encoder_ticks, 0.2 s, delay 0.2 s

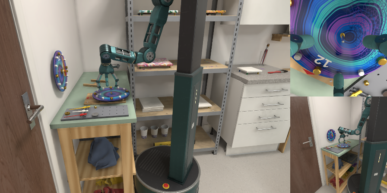R joints -58 12 94 -42 -111 -91, 324 261 944, 0 0 -100, -70 71 0, 81, tips 0 -49 152, 42 24 151, -42 24 151. Torso joints 826. Base. Camera -448 1109 1330, 47 -80 -38, -86 -50 0
1387,2186,3121,1570,787,1017,81,0,-49,152,42,24,151,-42,24,151,826,0,0,2048

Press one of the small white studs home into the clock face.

1389,2173,3096,1578,818,1041,137,0,-80,153,69,39,153,-69,39,153,826,0,0,2048
